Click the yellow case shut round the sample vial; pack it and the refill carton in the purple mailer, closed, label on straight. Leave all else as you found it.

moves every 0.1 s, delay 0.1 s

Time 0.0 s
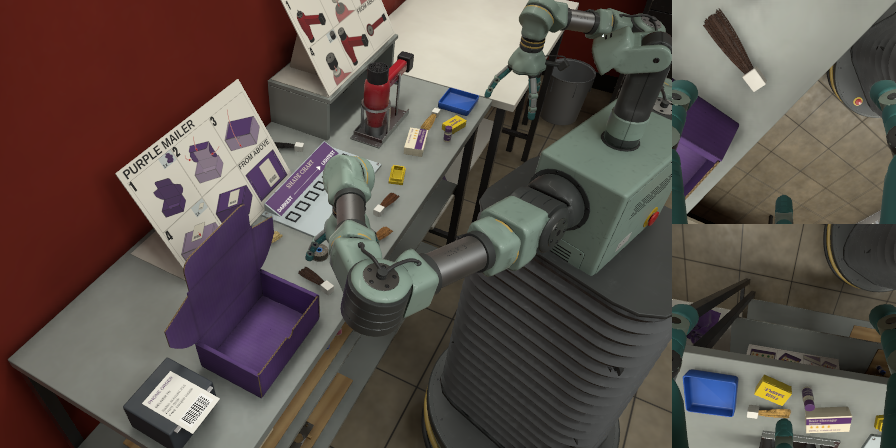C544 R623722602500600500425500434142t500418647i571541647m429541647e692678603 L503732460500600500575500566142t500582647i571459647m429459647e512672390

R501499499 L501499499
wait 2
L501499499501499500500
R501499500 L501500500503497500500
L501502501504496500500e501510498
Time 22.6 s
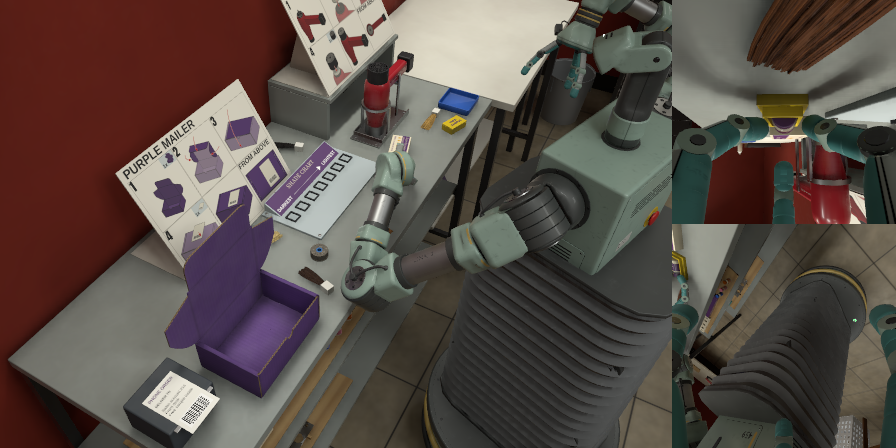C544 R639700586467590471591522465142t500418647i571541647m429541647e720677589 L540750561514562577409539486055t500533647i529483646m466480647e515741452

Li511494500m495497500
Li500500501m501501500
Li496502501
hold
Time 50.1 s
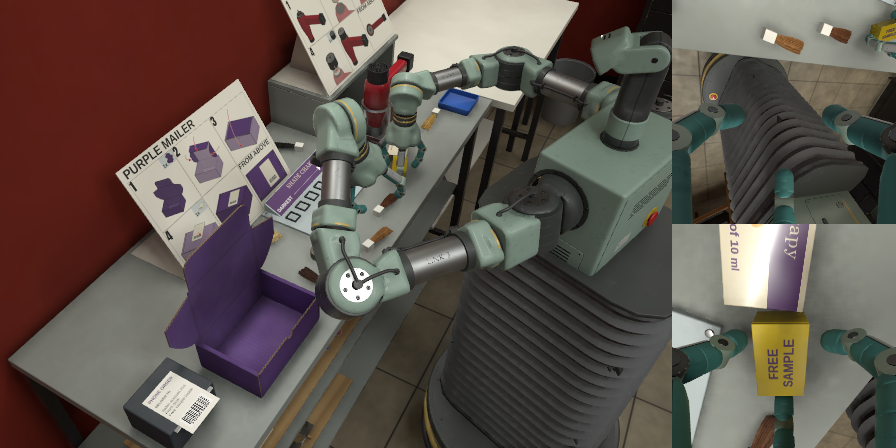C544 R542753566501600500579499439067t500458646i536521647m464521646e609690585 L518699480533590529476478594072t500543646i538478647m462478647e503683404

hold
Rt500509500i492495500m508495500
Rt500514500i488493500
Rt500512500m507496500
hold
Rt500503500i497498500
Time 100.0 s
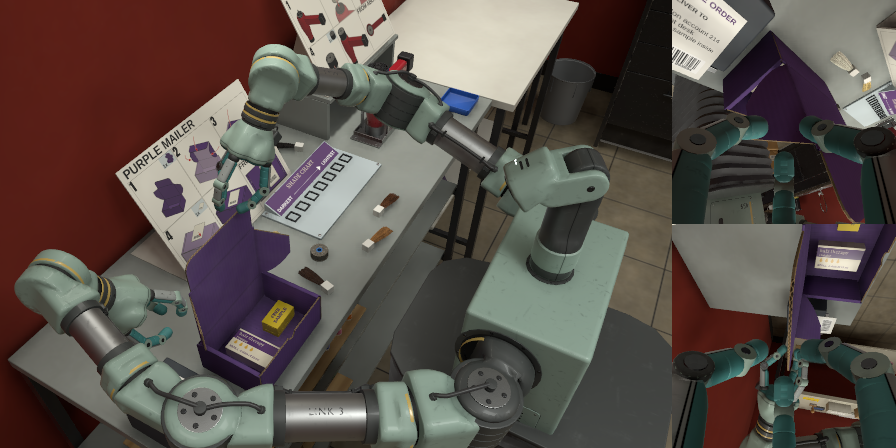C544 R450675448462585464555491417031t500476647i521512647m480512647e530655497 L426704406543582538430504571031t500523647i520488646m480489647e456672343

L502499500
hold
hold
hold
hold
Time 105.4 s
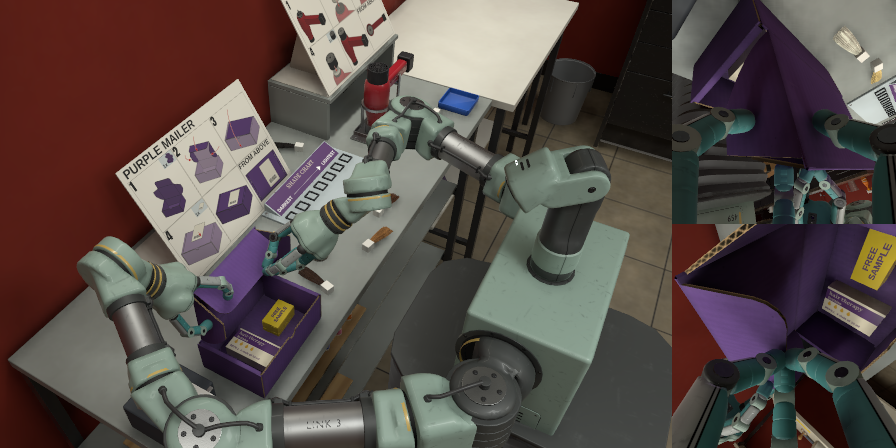C544 R468708440426566483552539424000t500494646i506505647m493505647e540678514 L441711419543582537430504571055t500535647i531482647m469482647e456682342

R506476534496479486500
R505477536496478485500
R503479536496478485500i495497497 Lm502502499
R500484535496478484500m505497497 Lt500499500
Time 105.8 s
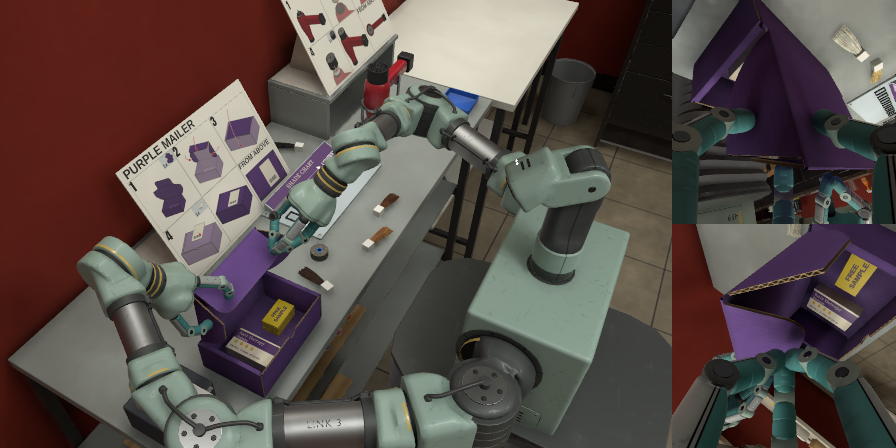C544 R470702449442575467572527436000t500494646i506505647m493505647e548675521 L441711419543582537430504571055t500535647i531482647m469482647e456682342

R495493535495477484500 L502499500500500500500i497501500
R491502535495477484500t500503498
R487510534495477485500
R486513533496478485500 Li497501500m503502500
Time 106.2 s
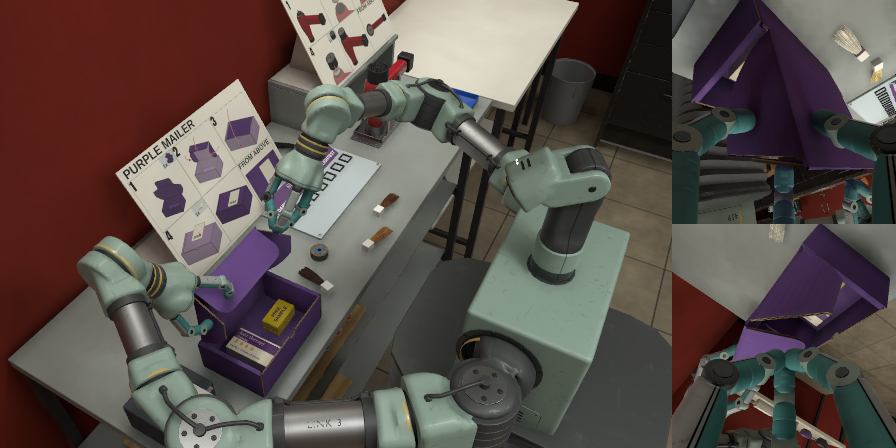C544 R469700460465581453588511453000t500493646i506505647m493504647e547674520 L441711419543582537430505571054t500535647i530483647m469482647e456682342

R487512529497481488500
R490510524497484490500
Lm504503499
R498502508
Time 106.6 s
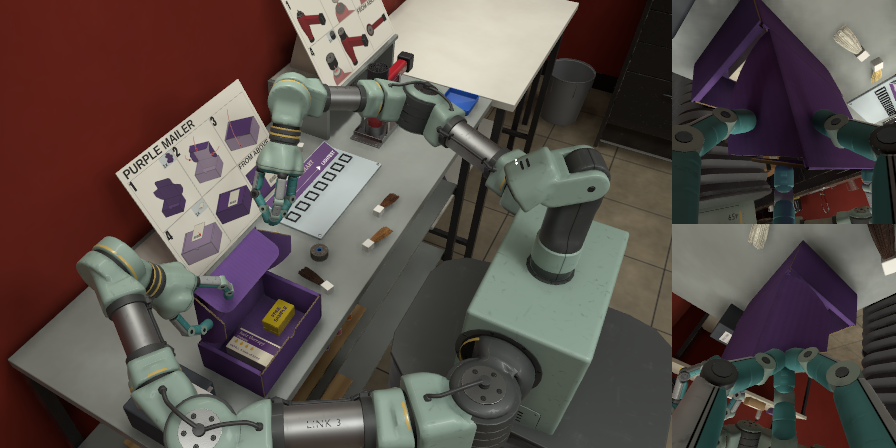C544 R465704468486582444596497472000t500493646i506504647m493504647e541672515 L441711419544582537430505571054t500535647i530483647m469482647e456682342

Lt500498500i498501499
hold
hold
Li498501499m504503499
Lt500498499m505503499
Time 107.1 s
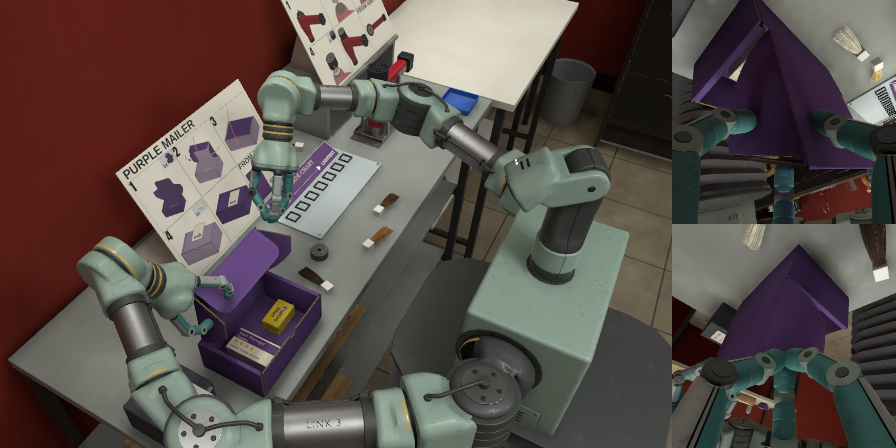C544 R465705470489582443597495474000t500493646i506504647m493504647e540671514 L441711419544582537430505571054t500535647i530483647m469482647e456682342

hold
hold
R502500500
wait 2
Lm505503499
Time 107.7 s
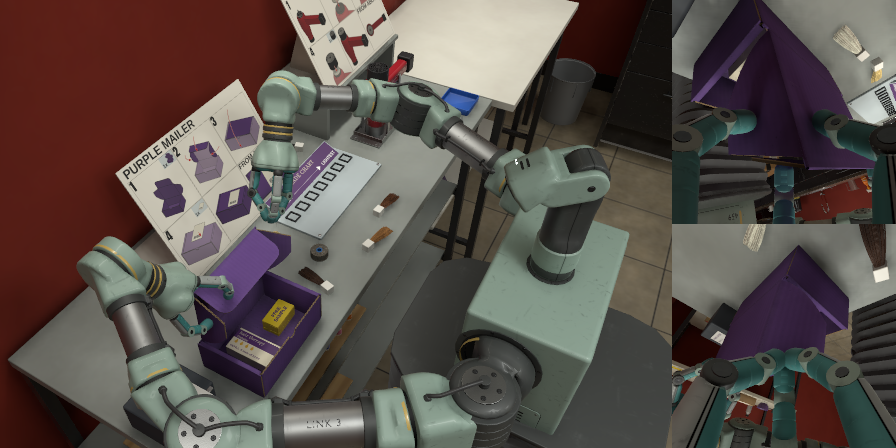C544 R465705470489582443597495474000t500493646i506504647m493504647e540672514 L441711419544582537430505571053t500535647i530483646m469482647e456682342

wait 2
R501499498t500500499i497499498m503499498 L501500501m506504499
R500499497500500499500t500488501i509506500m492505500
R498500495500499498500t500477500i521513500m481512500
R496501493t500473500i524514500m477513500 L501499501499500500500
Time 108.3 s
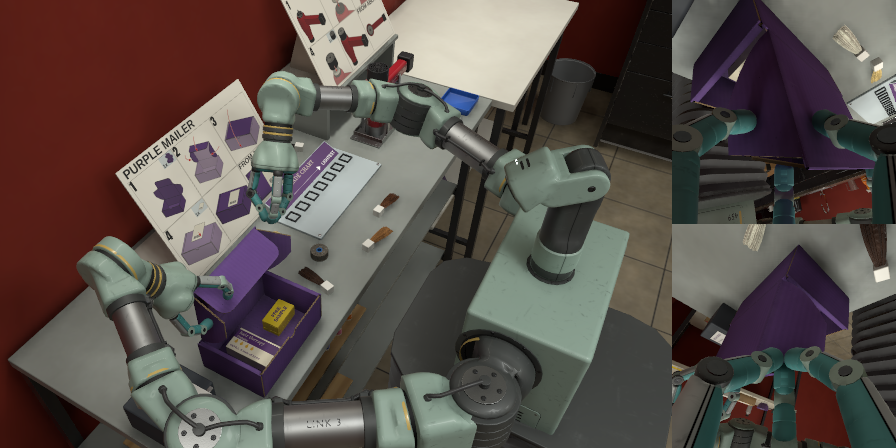C544 R465705469490582443597495475016t500482647i513509647m487508647e539672513 L441711419544582537430505571052t500534646i530483646m470483647e456682342

R495503489499499498500i518510500m483510500 L501499502499500499500
R495504483t500491500 L500499502m505503499
R495506479i503501500 Li499501500
R495507475t500500501 L501499502m504503499
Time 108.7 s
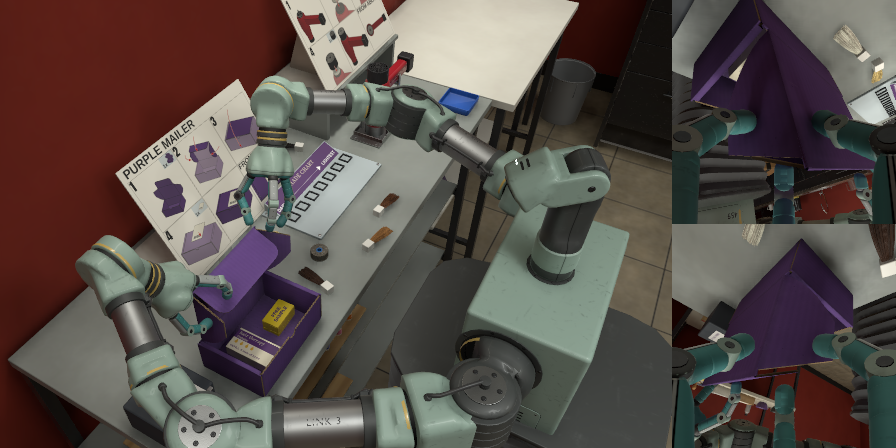C544 R463706465492581443597493475054t500464646i530519647m471518647e536672511 L441711419544582537430506571052t500534646i530483646m471483647e456682343

R496508474500500500500 L501499502500500499500t500499500
R496508476t500501500 L501499502499500499500
R499508479500500499500t500501500i499499500m500499500 L502500502i499501500
R501508482499499498500 L503501501498500498500
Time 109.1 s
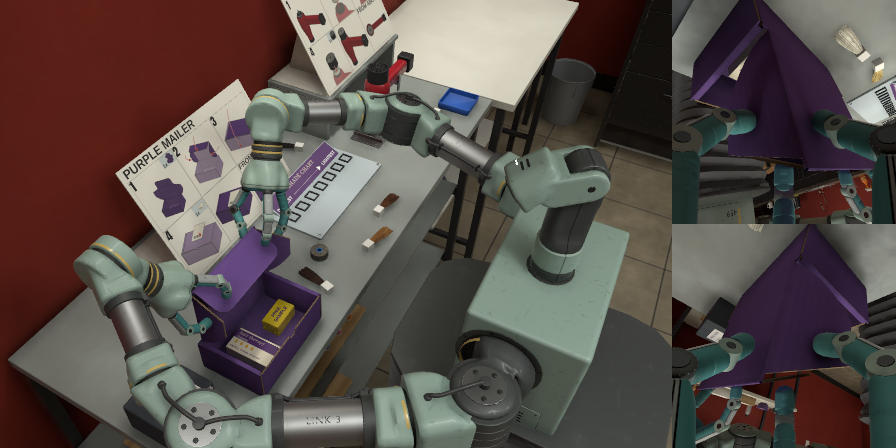C544 R461709458492582443597492475054t500465647i531518647m470518647e533674508 L440711419545581536430507571052t500534646i530483646m471483647e455682344

R505509485498499497500i499499499 L507503500498501497500m503503499
R508509488497498495500 L510505498497502495500
R512510488498496495500 L515508496496504495500
R516510488500495495500 L518510494496505497500
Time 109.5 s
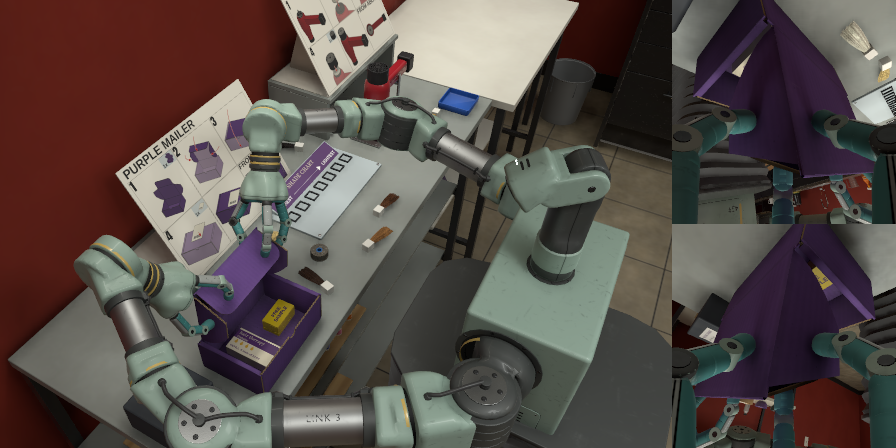C544 R462712453496581441597488477054t500465647i530517646m470517647e532676507 L442712419549581533432512572052t500534646i530483646m472482647e455682345

R519512487503494499500t500501500i499500500 L521512493497506502500m502504499
R520513487507494504500 L522513491499506509500
R521514488511495510500 L523514491502505515500m501505498
R521515488514496515500 L523515490505504520500t500499500e506520469
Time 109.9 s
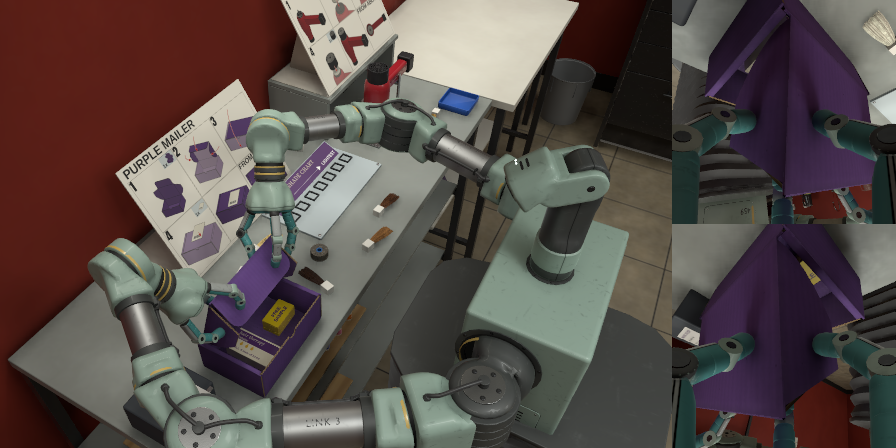C544 R467716450498584445598490483055t500464647i531518646m470518647e533677508 L448716416546584529436510576053t500535647i530483647m471481647e456684340

R521515489516498518500t500502499i498499500m500499499 L522515490507502523500
R520515489517498519500t500503499 L521516490507501525500m501505499
R519515490519499518500i497499500 L519516491505500526500
R517516491520500517500t500502500m501498500 L518516492503500526500t500498500m502505500
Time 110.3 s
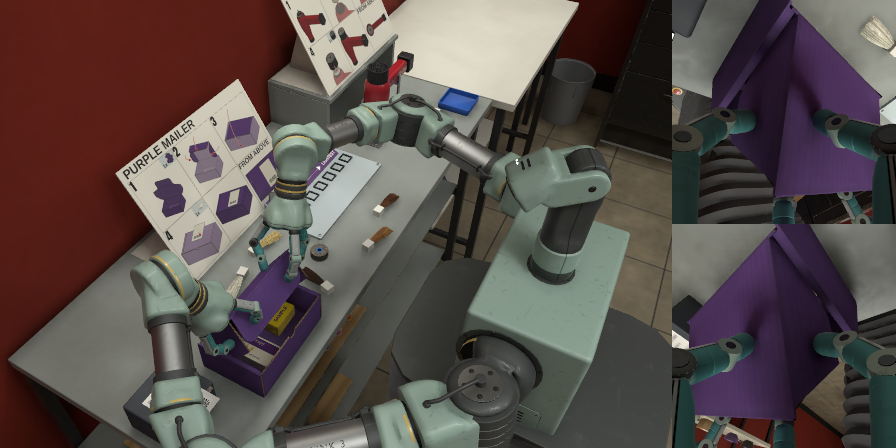C544 R473721447483591461598512485055t500464646i531518647m469518646e538676513 L453721413525590534437488577053t500535647i530483647m470482646e458690329

R516516492521501515500t500505499i494497498m506496499 L517517493502499526500i500499500
R515516492522501514500t500506499i494496498m508495498 L515517494500499526500
R514516493522502513500t500507498 L514517494499498526500t500497500m502505499
R513516494520502512500 L513517494499498524500i501500500
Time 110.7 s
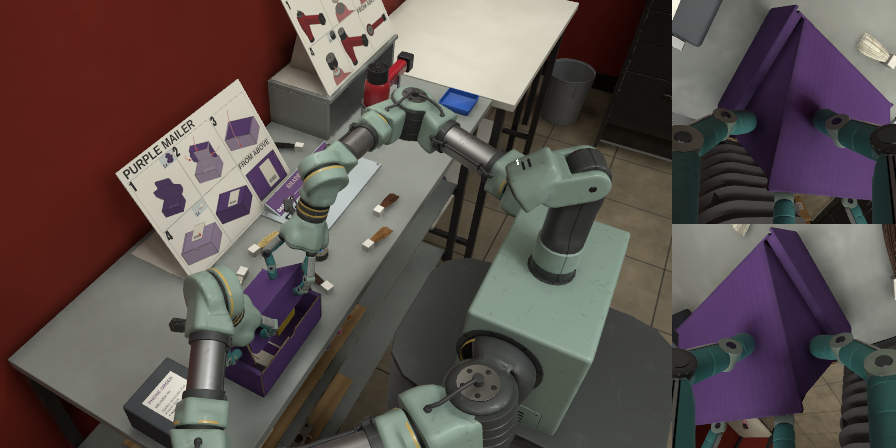C544 R476726445469593483595530489050t500465647i527515646m473516646e537672511 L457726411500593536443471576053t500536647i529483647m470483647e460692323

R513515497514501510500t500506499i498498500m503497499 L511515492501499518500
R514513499507499508500t500504499i500500501m501498499 L510514490503501511500
R514511501499496502500t500503500i502501501m499498500 L508511489503503501500t500496499m502503500
R513509503493494496500t500502500i501501500 L506508490501505492500t500495499
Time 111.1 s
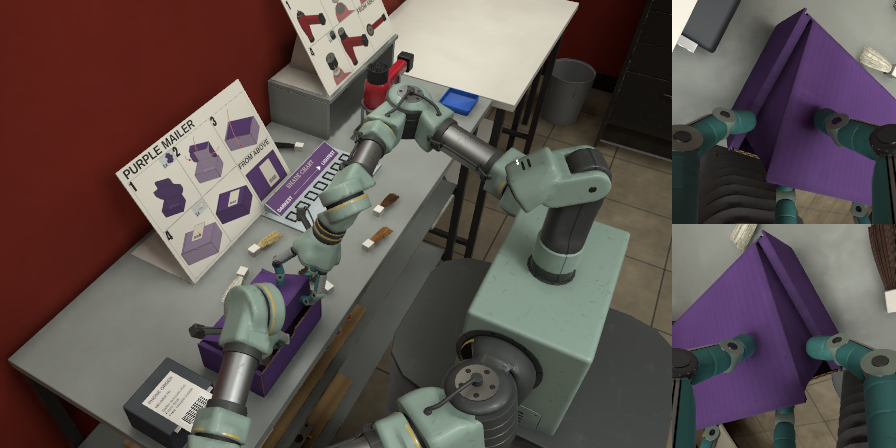C544 R480731444460592494592539493048t500466646i527515646m473516646e536670510 L459731408485591538448460576054t500536647i530483647m470485646e462694318

R509506504490493489500t500501500i501501500m499499501 L503506492496506485500m502502500
R505505504488494484500i501501500 L500504495492507481500
R502504503487495480500m501500500 L499504498489506478500t500495498m503502499
R500504502486496478500t500501500i501501500 L499504499488505477500m503501499
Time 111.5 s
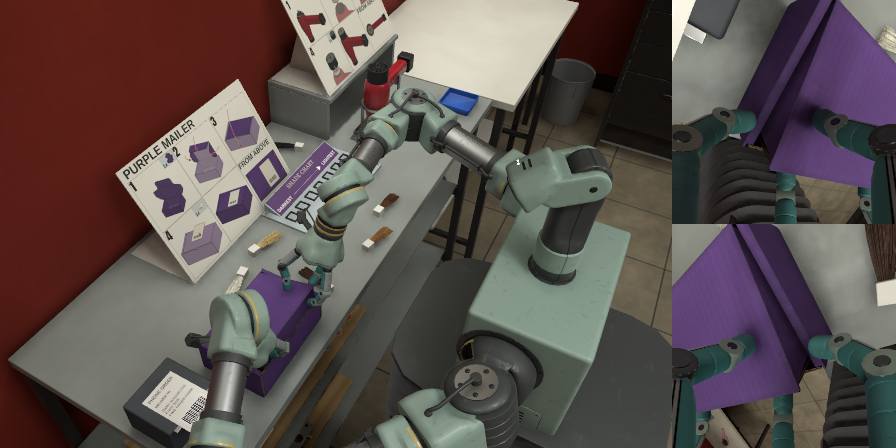C544 R482733445473594481596526495050t500466646i528516646m471516647e538675513 L460733406503594533448473581052t500534647i530483647m470485647e462694318

R500505502487496478500t500501500 L499505500488504477500
R500506502488497479500 L500506500488503478500m502501499
R501505501490498483500 L500506501490502482500t500498500m501500500
R501504500492499487500t500499500i502501500m498501500 L501505501493501487500m499498500
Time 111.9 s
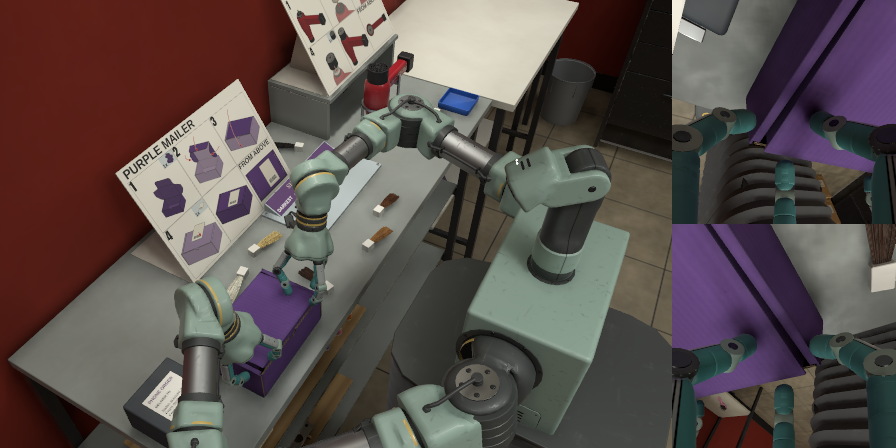C544 R482735445495595468600504497050t500466646i528516646m472516646e537679512 L460735406526594520447496585049t500532646i530483647m472485646e459693326

R502502500495499492500 L501502501496501492500t500500501m498498500
hold
L502500500t500502500
L502500500499500500500t500502500
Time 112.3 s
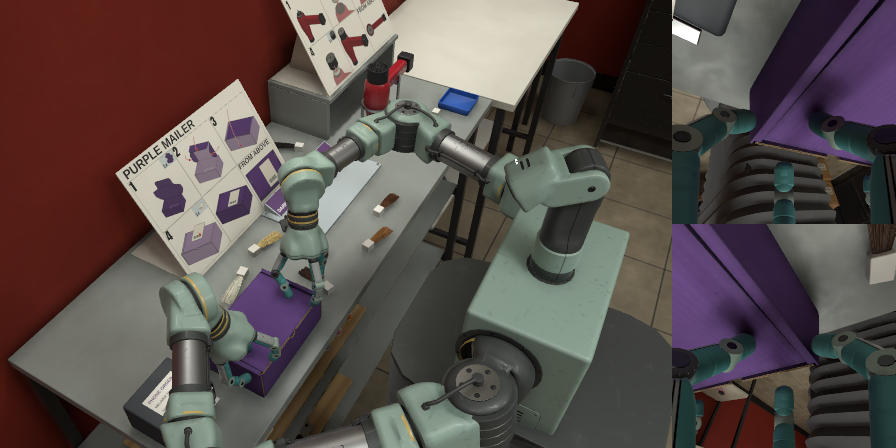C544 R483735445502593464600497498053t500465646i530517646m470517647e536680511 L460735406533593517448503585051t500532646i530483647m470483646e459693328

R501500500
Lt500502501
Lt500503501
R502496501 L501497500
R502492503t500500501 L500492498
R502485505499499501500 L498482495501499500500t500504501
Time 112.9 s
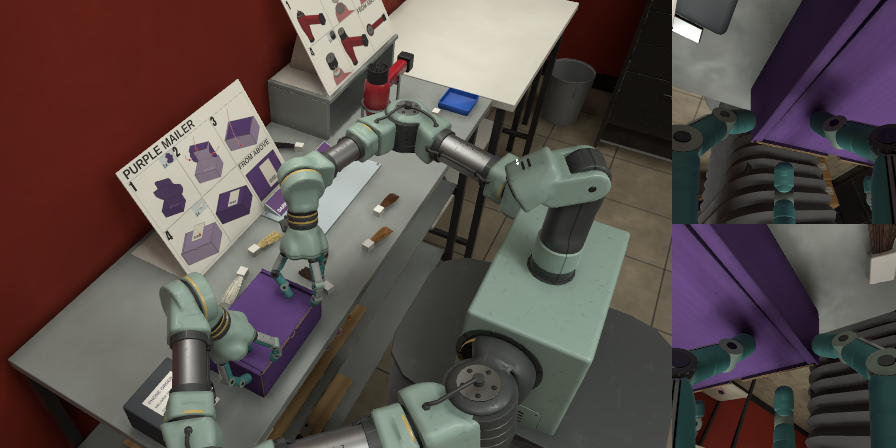C544 R483735445502593464600497498053t500465646i530517646m470517647e536680511 L460735405533593517448503585052t500533646i530483647m470483646e459692328

R500479506499496504500 L495472489504498499500t500502501
R498477507498493508500 L490461481509497498500t500499500
R495477507497488512500t500500499 L486454474514496497500
R492480507496485515500 L482452467518495497500
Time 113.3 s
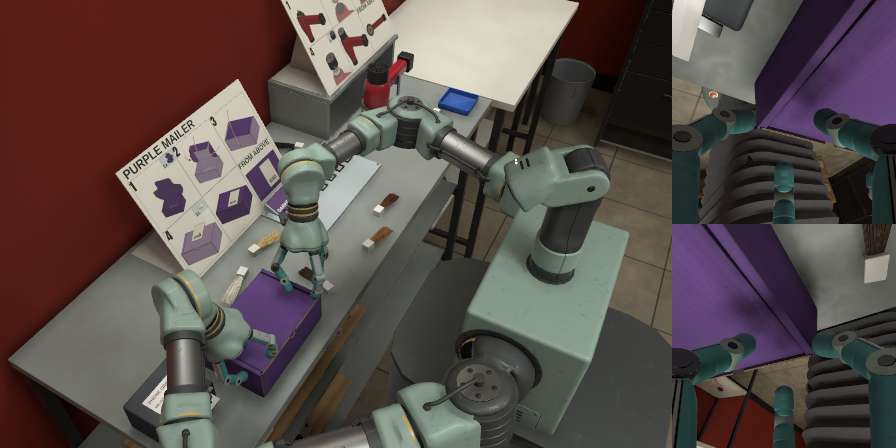C544 R482730447500593463600501502053t500465647i530517646m470517647e538677513 L458728402534592522446500584053t500535647i530483647m470483646e460689322

R490482507495483517500 L479454463521494496500
R490484507495482518500 L478462461522494496500
R490485507495482518500 L477471460523493495500
R490487507495482519500 L477481460523493496500
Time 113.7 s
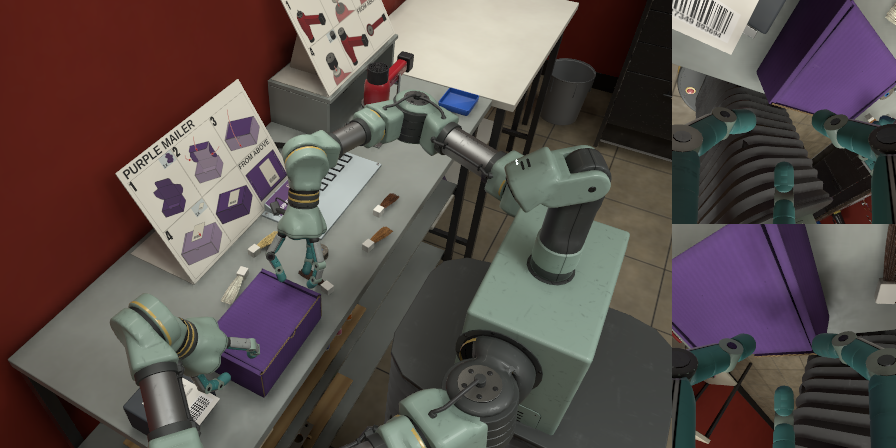C544 R479725449491590458596519519053t500465646i530517646m470517647e541677516 L451714392536583542441485579053t500534647i530483647m470483646e466687308

R489488507495482519500 L477490459524493496500
R488489507495482519500 L477499459524493496500
R488489507495482519500 L477508459524493495500
R488490507495482519500 L477519459524493495500
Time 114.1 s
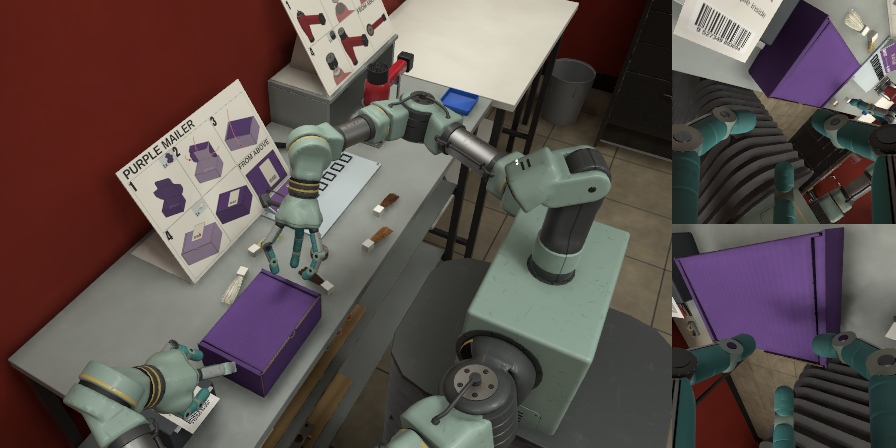C544 R475721450482585451586538535053t500465646i530517646m470517647e544680518 L443711380536568564434470569053t500534647i530483647m470483646e475690296

R489491507495482518500 L477528460523493495500
R489492507495482519500 L478538461523493496500
R489493507495482518500 L479542464521494496500
R489494507495482518500 L483539470518495497500
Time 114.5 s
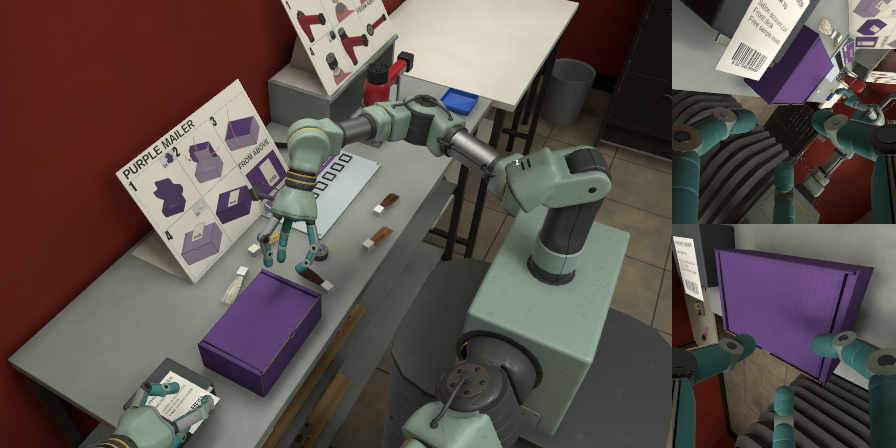C544 R471718452477579443569555548053t500465646i530517646m470517647e546684520 L436719369534548581428459555053t500534647i530483647m470483646e480695291

R490494507496483517500 L488531477513496498500
R492496506496486515500 L493519487
R494496505497490511500 L498509493
R497497503498494507500
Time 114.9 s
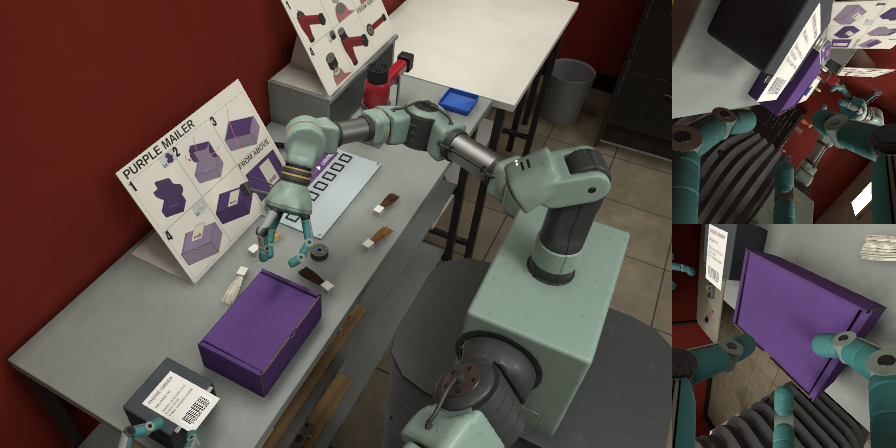C544 R467717454474572436549567555053t500465646i530517646m470517647e546687520 L431729362532535588424454546053t500534647i530483647m470483646e480699291

L502499500501500500500
hold
hold
hold
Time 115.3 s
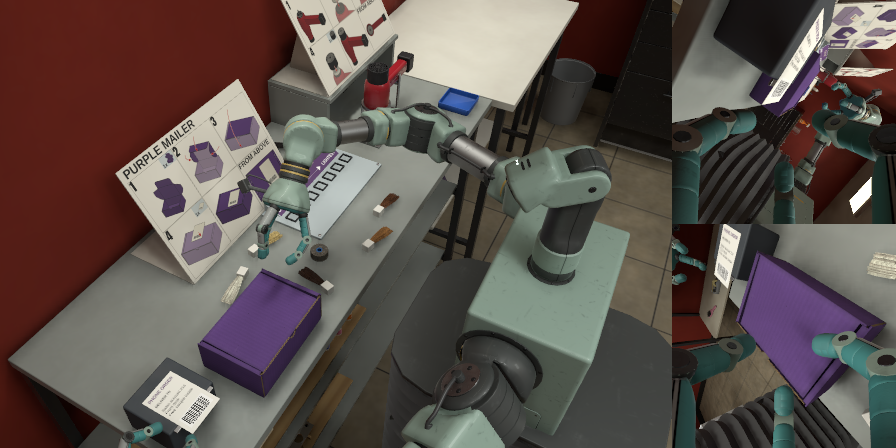C544 R466716454473570434544570556053t500465646i530517646m470517647e546688520 L431729361532534588424453546053t500534647i530483647m470483646e480699291

R502499500
hold
hold
L501498501
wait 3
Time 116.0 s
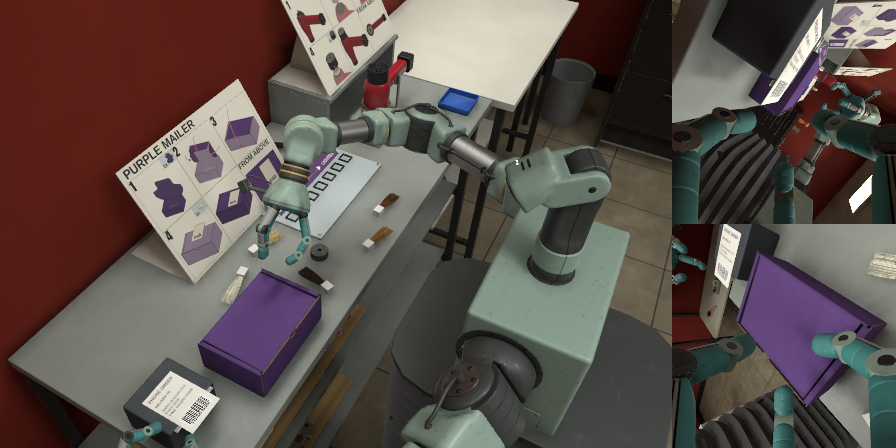C544 R467717454473570434544570556053t500465646i530517646m470517647e546688520 L431729362532534588424453546053t500534647i530483647m470483646e480699291

hold
L502504503t500491500i493504500m506504500
L503509505t500488500i490506500m510505500
L504518509t500492500m509505500
L505522512t500492497i489506496m510506497
L506521516t500498500i497501500m502501500
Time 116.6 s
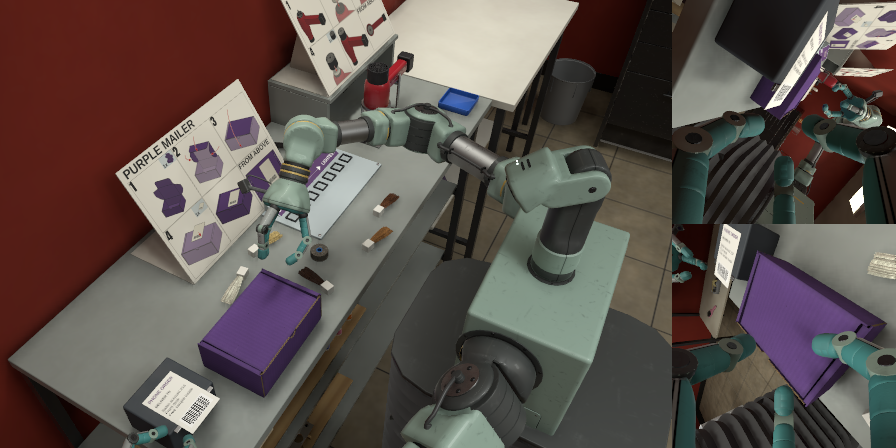C544 R467717454473570434544570556053t500465646i530517646m470517647e546688520 L431732363532534588424453546033t500524647i521488647m479488646e480701292

L507515519t500493498i492504497m507504497
L508508521t500487495i484509492m515509492
L509503523t500498500i498502500m502501500
L510500524t500506503i507496504m494497504
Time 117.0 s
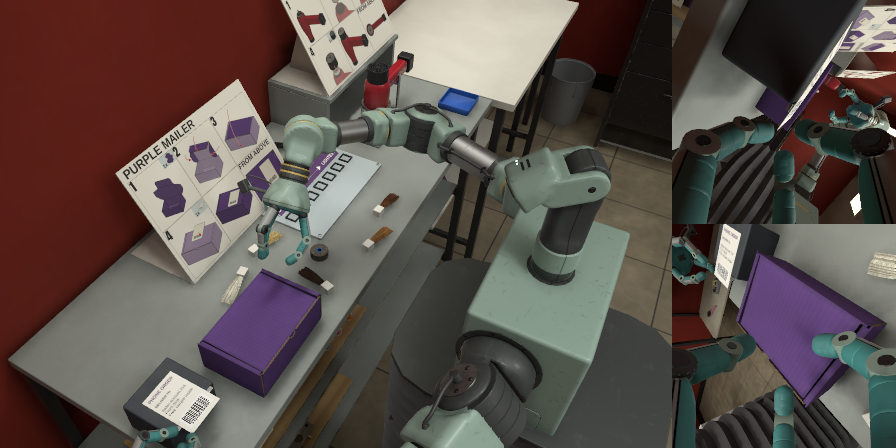C544 R467717454473570434544570556053t500465646i530517646m470517647e546688520 L433737369532534588424453546008t500514643i509495641m490494641e480704293

L510499524
L509499521
L507498516t500502500
L505498510i501499500m499499500
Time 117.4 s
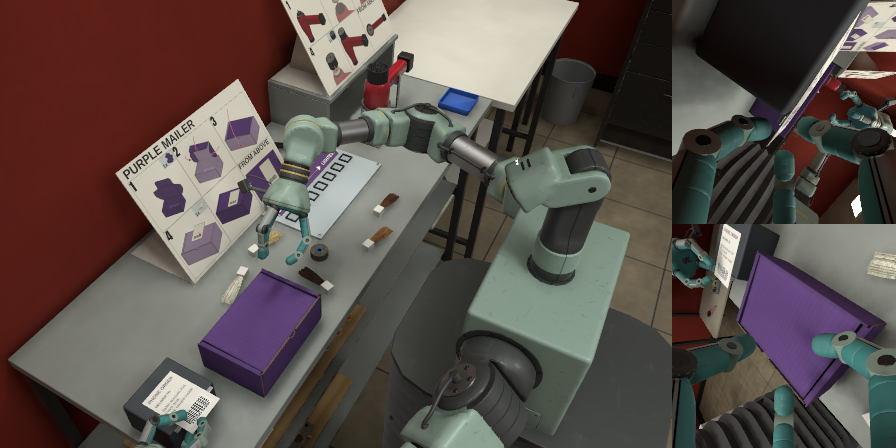C544 R467717454473570434544570556053t500465646i530517646m470517647e546688520 L435738375532534588424453546027t500522647i519489647m481489647e480705294

hold
hold
L502499501
hold
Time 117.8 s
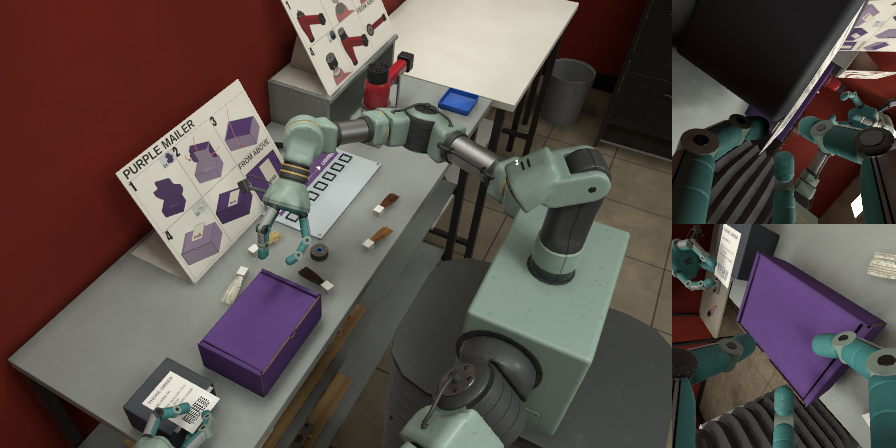C544 R467717454473570434544570556053t500465646i530517646m470517647e546688520 L436738377532534588424453546029t500523647i519489647m480489647e480705294

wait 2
Lt500496500i496503500m504502500
Lt500495500i495503500
Lt500495500m504503500
Lt500495500i495503500m505503500
Lt500495500i495503500
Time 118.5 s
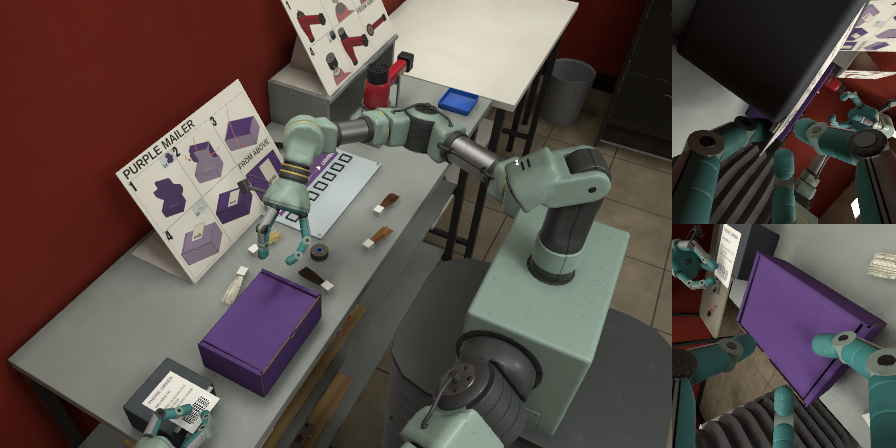C544 R467717454473570434544570556053t500465646i530517646m470517647e546688520 L436738377532534588424453546019t500518647i515491647m484491647e480705294

Lt500495500i495503500m505503500
Lt500495500i495503500m505503500
Lt500495500i495503500m505503500
Lt500495500i495503500m505503500
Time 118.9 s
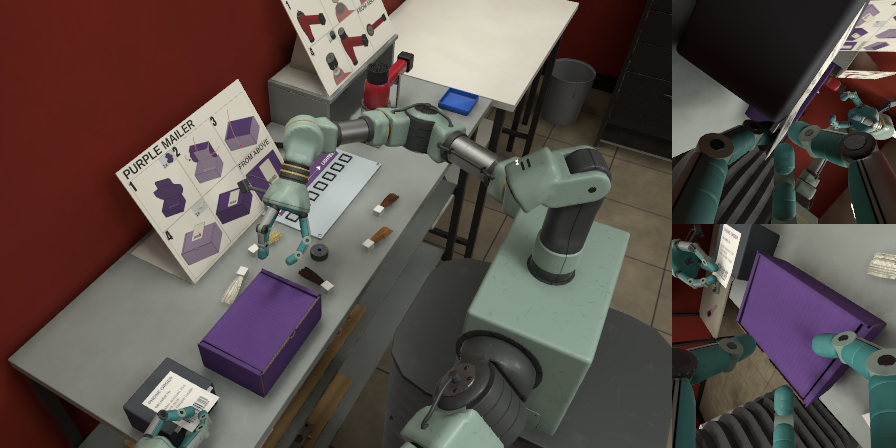C544 R467717454473570434544570556053t500465646i530517646m470517647e546688520 L436738377532534588424453546007t500511647i510494647m490494647e480705294

Lt500495500i498501499m505503499
Lt500495500m506502499
Lt500498498i493504496m505502497
Lt500496497i489506495m508504495
